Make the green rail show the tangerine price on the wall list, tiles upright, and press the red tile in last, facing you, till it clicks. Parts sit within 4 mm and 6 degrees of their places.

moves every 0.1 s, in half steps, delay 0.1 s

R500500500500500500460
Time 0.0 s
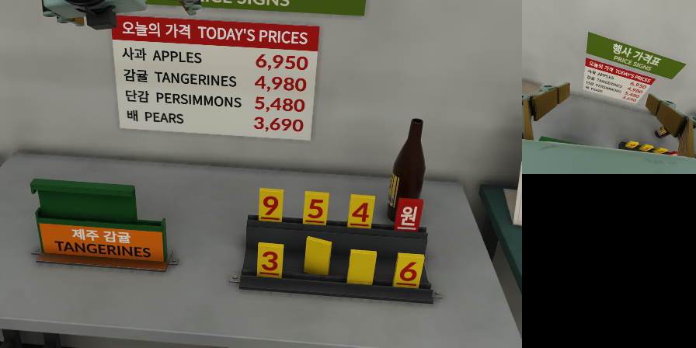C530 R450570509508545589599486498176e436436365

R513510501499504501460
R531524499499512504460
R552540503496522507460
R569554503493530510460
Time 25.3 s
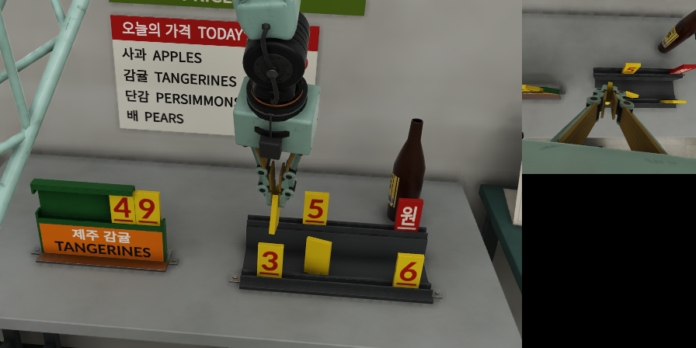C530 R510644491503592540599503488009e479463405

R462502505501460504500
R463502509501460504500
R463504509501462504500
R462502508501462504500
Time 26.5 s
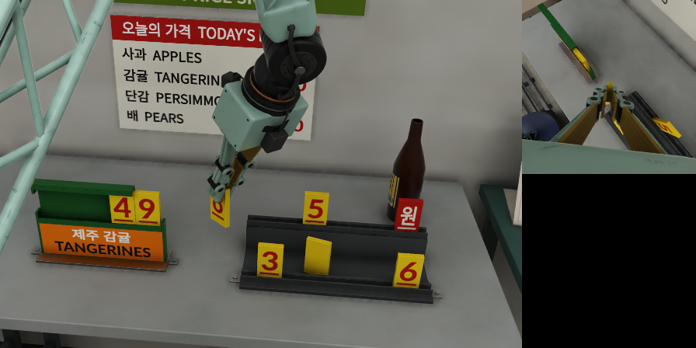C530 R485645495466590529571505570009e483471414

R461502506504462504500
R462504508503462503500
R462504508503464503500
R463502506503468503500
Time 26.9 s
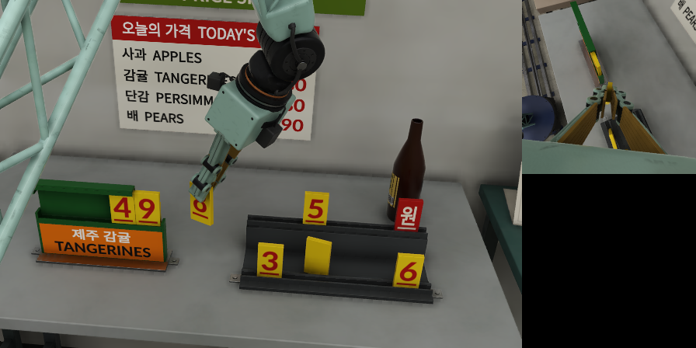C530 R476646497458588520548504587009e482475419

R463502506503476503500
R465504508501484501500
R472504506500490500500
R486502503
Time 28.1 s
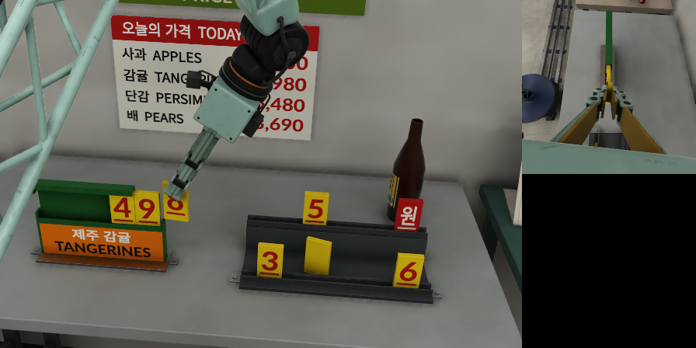C530 R464647498451587504511501599009e478480426

R456500502501488501500
R452498504501496501500
R455498504
R466502503
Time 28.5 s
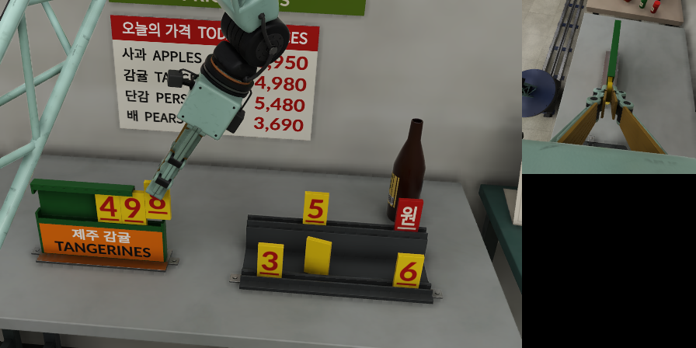C530 R455646499451587503507501600009e472480428

R477502500
R492506500
R497512500
R500520500500500500500
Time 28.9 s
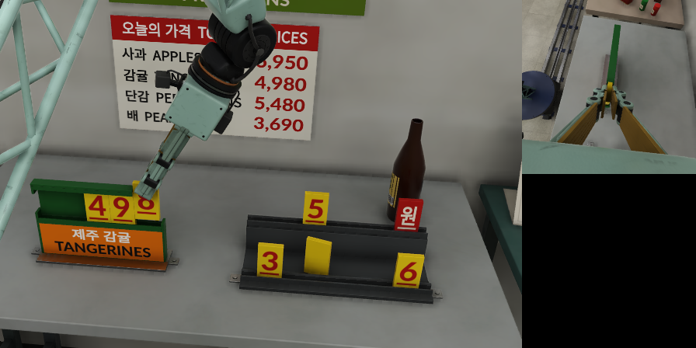C530 R453649499450587503507501600009e471480429

R500524500
R500522500
R500518500
R500510500
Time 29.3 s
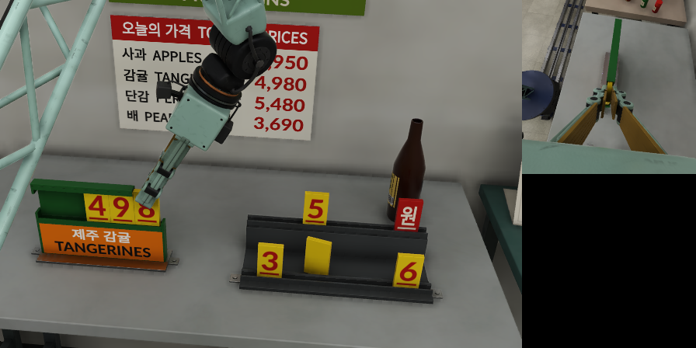C530 R452652499450587503507501600009e472483432

hold
hold
R500506500499500499531
hold
hold
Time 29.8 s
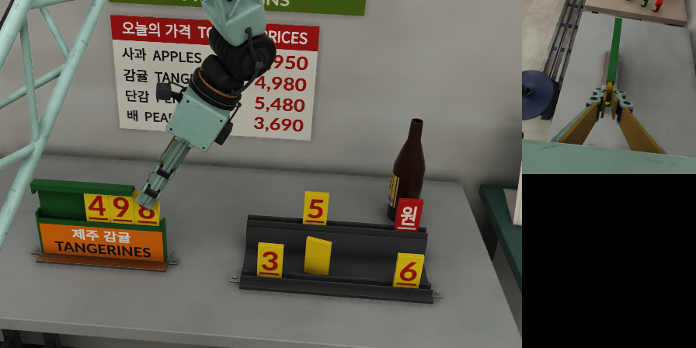C530 R453653499450587502507501600013e472483432

R500500500
hold
hold
R511492500
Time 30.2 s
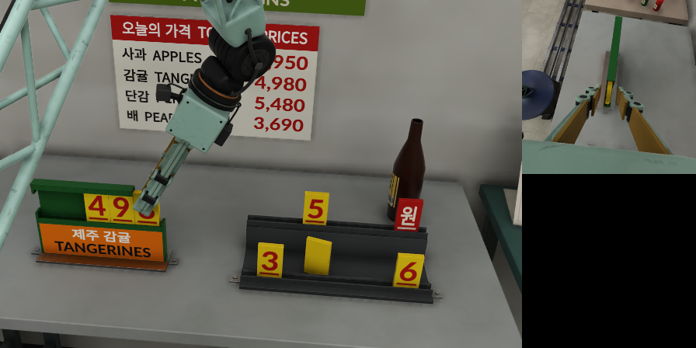C530 R453653499451587502507501600040e472483432

R530476498
R557470496500504500500
R579474493501508499500
R595492491501514499500
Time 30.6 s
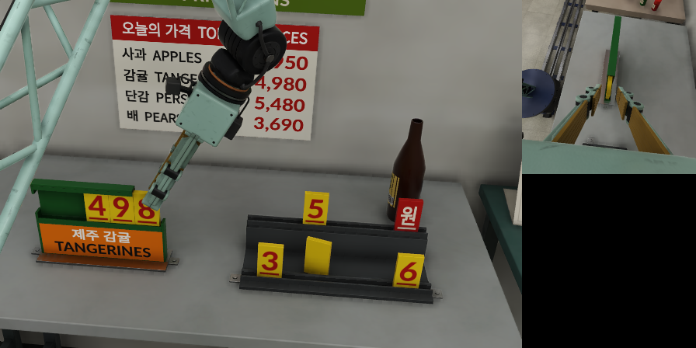C530 R461648499451587504509501600040e477481428

R602512490500522497500
R606528491500526497500
R607528490499528496500
R609524488500524494500
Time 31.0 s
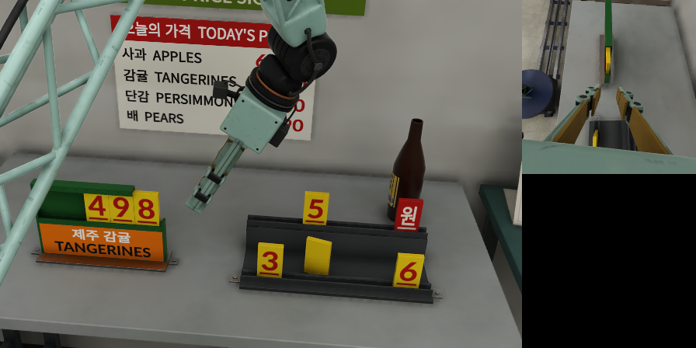C530 R484651496453587512525501597040e491483423

R607520490500518494500
R609518491
R609514491500504497500
R602510490
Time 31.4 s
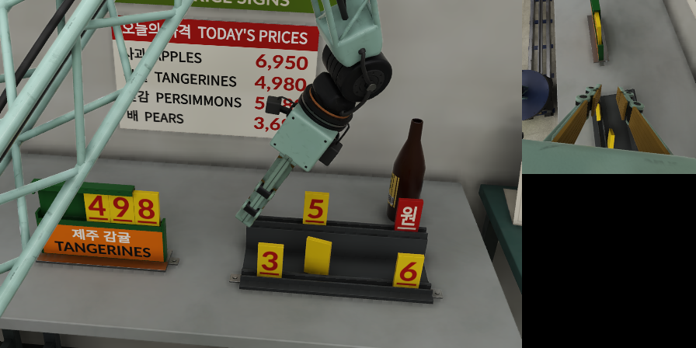C530 R510656494456588516536501593040e505489420

R592506491
R568504493
R540504496
R517500500
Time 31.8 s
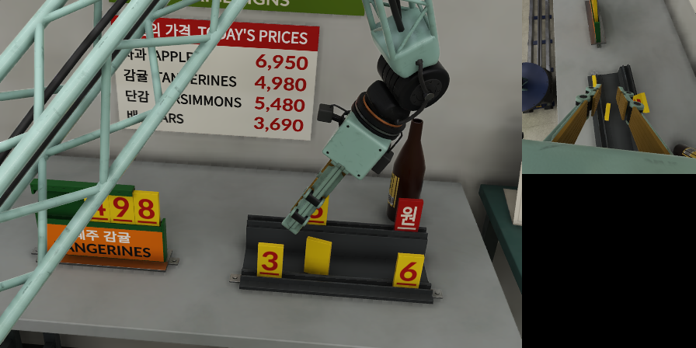C530 R525657492455588517536501593040e514493418

hold
hold
hold
R511518497
